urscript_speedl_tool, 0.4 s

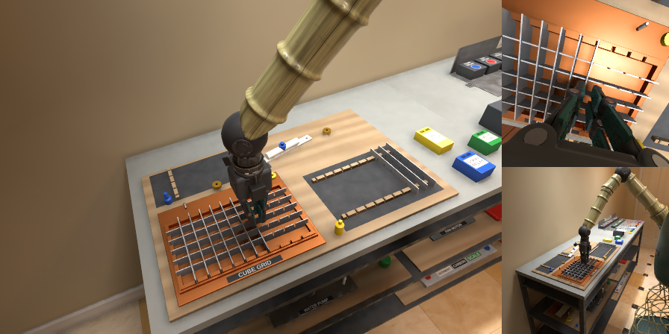R -43 563 449, -1 100 0, 92 1 38, 13. Base. Camera 1490, -6 68 73, 100 9 0

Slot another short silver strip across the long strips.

speedl(in_tool([-0.001, 0.193, -0.077, 0.00, 0.00, 0.00]), a=5)
rq_move(225)
set_base([0.000, 0.000, 0.000])
